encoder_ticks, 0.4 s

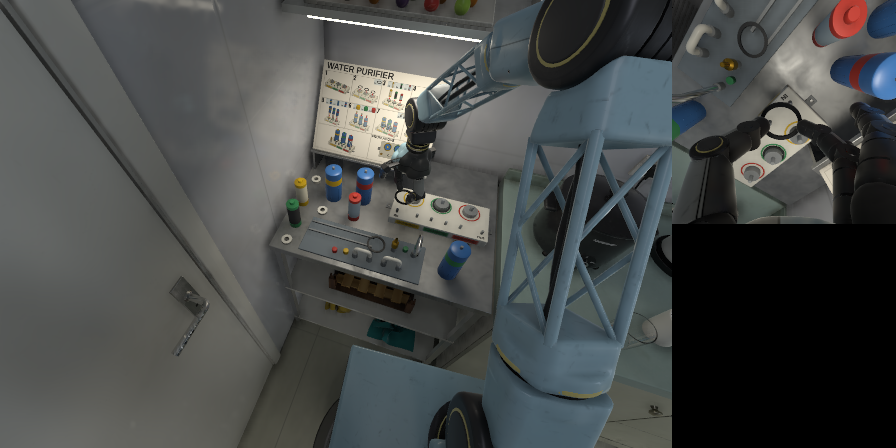R joints -6 36 12 104 -11 41 -12, 696 178 956, 1 0 -100, 80 60 0, 36, tips 0 -32 176, 30 94 176, 0 28 178, -30 94 176. Torso joints 532. Base. Camera 11 222 1674, 57 15 -81, 25 -97 0
1977,2458,2190,3228,1920,2516,1915,36,0,-32,176,30,94,176,0,28,178,-30,94,176,532,0,0,2048

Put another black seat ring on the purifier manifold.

2068,2493,2280,3147,1851,2584,1586,21,0,-25,174,30,94,176,0,17,175,-30,94,176,532,0,0,2048
